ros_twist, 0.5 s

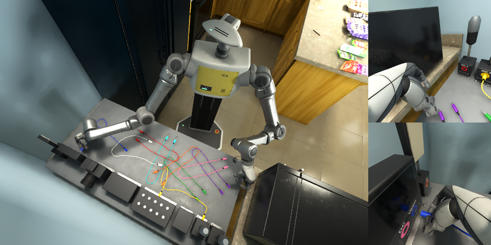R 549 -791 46, 53 7 -84, -26 -93 -24, 0, tips 18 39 122, 19 62 123, 7 49 67, -11 47 59. L 600 240 166, 26 -27 -93, -71 -70 0, 10, tips 17 -32 122, 18 -70 124, 7 -47 80, -11 -43 71. Base. Camera 843 -80 1229, -47 -5 -88, -19 98 4

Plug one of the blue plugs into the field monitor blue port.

right_twist: {linear: {x: 0.016, y: -0.006, z: 0.003}, angular: {x: 0.00, y: 0.01, z: -0.01}}
right_gripper: {position: 0.000}
right_thumb: {thumb_x: 0.000, thumb_y: 0.000, thumb_z: 0.000}
right_index: {index_x: 0.000, index_y: 0.000, index_z: 0.000}
right_middle: {middle_x: 0.000, middle_y: 0.000, middle_z: 0.000}
right_ring: {ring_x: 0.000, ring_y: 0.000, ring_z: 0.000}
left_twist: {linear: {x: 0.000, y: 0.000, z: 0.000}, angular: {x: 0.00, y: 0.00, z: 0.00}}
left_gripper: {position: 0.009}
left_thumb: {thumb_x: 0.000, thumb_y: 0.000, thumb_z: 0.000}
left_index: {index_x: 0.000, index_y: 0.000, index_z: 0.000}
left_middle: {middle_x: 0.000, middle_y: 0.000, middle_z: 0.000}
left_ring: {ring_x: 0.000, ring_y: 0.000, ring_z: 0.000}
cmd_vel: {linear: {x: 0.000, y: 0.000}, angular: {z: 0.000}}
